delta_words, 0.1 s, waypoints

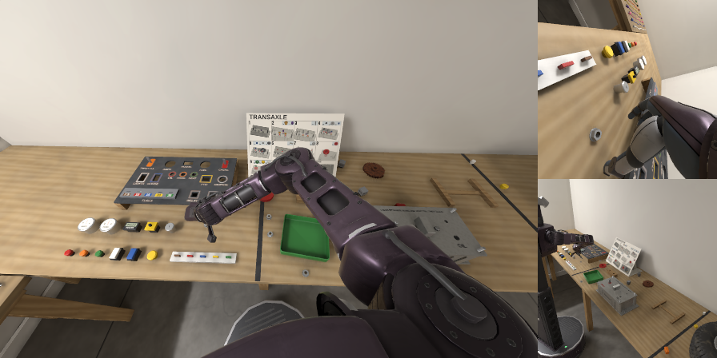R -251 604 320, 2 90 43, -100 0 5, 49, tips 13 -3 104, 13 80 103, 6 37 62, -8 34 56, -18 33 50. Base. Head -20 50. Camera 672, 0 77 64, 100 0 0

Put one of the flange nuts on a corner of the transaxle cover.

R up 1 away 1 tipnear 7 cw 3 tipleft 1 close 15t499512488i500488488m500500500r500500500l501500499 B500500500 E504501
